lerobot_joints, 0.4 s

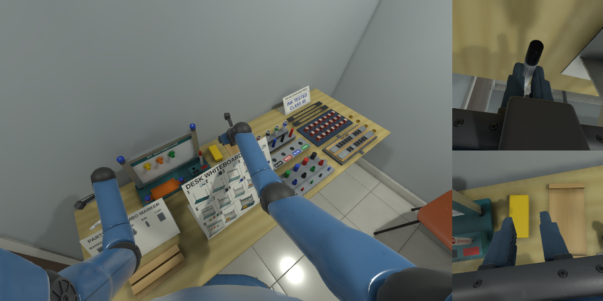R joints -15 40 49 13 -53 155, 757 11 172, 53 33 -78, 57 -82 4, 33. L joints 31 16 78 -22 -98 -84, 409 510 78, -26 28 -92, -77 -63 3, 13. Torso joints 727. Base. Head 0 52. Camera 106 0 897, 62 0 -78, 0 -100 0
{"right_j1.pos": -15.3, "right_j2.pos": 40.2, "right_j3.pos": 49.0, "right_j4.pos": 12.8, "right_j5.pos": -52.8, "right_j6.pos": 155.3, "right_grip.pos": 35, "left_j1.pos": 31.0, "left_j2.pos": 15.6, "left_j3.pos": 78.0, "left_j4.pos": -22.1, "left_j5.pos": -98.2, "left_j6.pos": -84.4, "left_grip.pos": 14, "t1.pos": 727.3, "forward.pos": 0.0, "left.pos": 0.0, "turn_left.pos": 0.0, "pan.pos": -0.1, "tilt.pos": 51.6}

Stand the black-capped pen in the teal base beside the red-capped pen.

{"right_j1.pos": -15.3, "right_j2.pos": 40.2, "right_j3.pos": 49.0, "right_j4.pos": 12.8, "right_j5.pos": -52.8, "right_j6.pos": 155.4, "right_grip.pos": 35, "left_j1.pos": 30.3, "left_j2.pos": 9.9, "left_j3.pos": 92.8, "left_j4.pos": -5.1, "left_j5.pos": -104.6, "left_j6.pos": -80.6, "left_grip.pos": 10, "t1.pos": 727.4, "forward.pos": 0.0, "left.pos": 0.0, "turn_left.pos": 0.0, "pan.pos": 0.0, "tilt.pos": 51.7}
